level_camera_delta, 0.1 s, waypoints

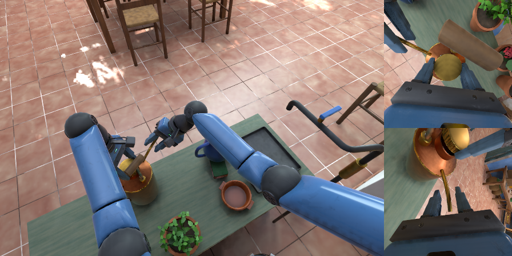R -156 681 394, -71 69 -12, -70 -68 22, 36. L -221 653 293, 30 95 -7, -22 0 -98, 62. Camera 902, -1 82 57, 100 2 0

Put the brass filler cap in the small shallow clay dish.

R509491503500501499500 L500501500500500500488
